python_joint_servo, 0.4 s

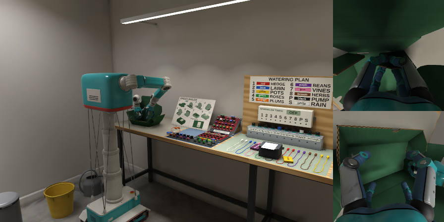R joints 80 35 -101 89 109 -32 5, 437 -28 956, -5 52 -85, 66 66 36, 97, tips 0 -55 123, 55 0 123, 0 55 123, -56 0 123. L joints 50 28 -61 83 -129 82 109, 481 135 897, 13 -1 -99, 64 77 8, 2, tips 0 7 123, 7 0 123, 0 -9 123, -7 0 122. Torso joints 589. Base. Camera -1204 -1672 1454, 75 63 -20, 64 -77 -2
right.servo_j([1.397, 0.618, -1.770, 1.558, 1.910, -0.562, 0.083])
right.gripper.move(0.097)
right.move_thumb(0.000, -0.055, 0.123)
right.move_index(0.055, 0.000, 0.123)
right.move_middle(0.000, 0.055, 0.123)
right.move_ring(-0.056, 0.000, 0.123)
left.servo_j([0.877, 0.489, -1.070, 1.456, -2.257, 1.433, 1.909])
left.gripper.move(0.002)
left.move_thumb(0.000, 0.007, 0.123)
left.move_index(0.007, 0.000, 0.123)
left.move_middle(0.000, -0.009, 0.123)
left.move_ring(-0.007, 0.000, 0.122)
torso.move(0.589)
base.move(0.000, 0.000, 0.000)

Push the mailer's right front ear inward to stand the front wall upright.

right.servo_j([0.866, 0.832, -1.245, 1.584, 2.330, -0.680, -0.671])
right.gripper.move(0.085)
right.move_thumb(0.000, -0.052, 0.123)
right.move_index(0.049, 0.000, 0.123)
right.move_middle(0.000, 0.049, 0.123)
right.move_ring(-0.049, 0.000, 0.123)
left.servo_j([0.875, 0.480, -1.073, 1.425, -2.250, 1.420, 1.890])
left.gripper.move(0.000)
left.move_thumb(0.000, -0.007, 0.117)
left.move_index(-0.009, 0.001, 0.113)
left.move_middle(0.001, 0.009, 0.112)
left.move_ring(0.005, 0.001, 0.115)
